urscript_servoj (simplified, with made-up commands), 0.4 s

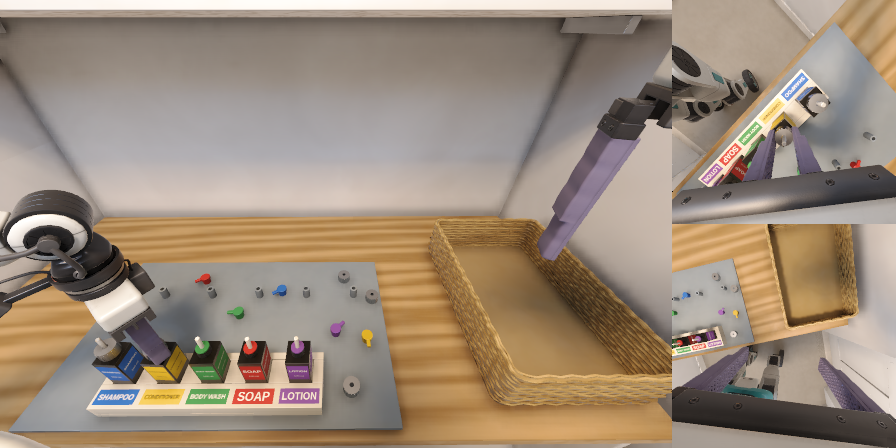R joints 140 36 -111 96 -50 97 -125, 405 -173 392, 0 0 -100, 0 -100 0, 128. L joints 81 103 -85 138 -91 86 -163, 257 392 133, 0 0 -100, 30 95 -1, 29. Torso joints 400. Base. Head 20 37. Camera 151 29 563, 75 27 -60, 34 -94 0
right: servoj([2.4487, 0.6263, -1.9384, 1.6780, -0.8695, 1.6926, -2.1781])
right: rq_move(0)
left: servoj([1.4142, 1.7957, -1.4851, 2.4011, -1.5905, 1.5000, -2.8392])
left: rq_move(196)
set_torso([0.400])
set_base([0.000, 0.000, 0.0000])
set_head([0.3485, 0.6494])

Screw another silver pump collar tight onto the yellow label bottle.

left: servoj([1.4132, 1.8022, -1.4848, 2.4097, -1.5980, 1.4940, -2.8452])
left: rq_move(155)
set_base([0.000, 0.000, 0.0001])
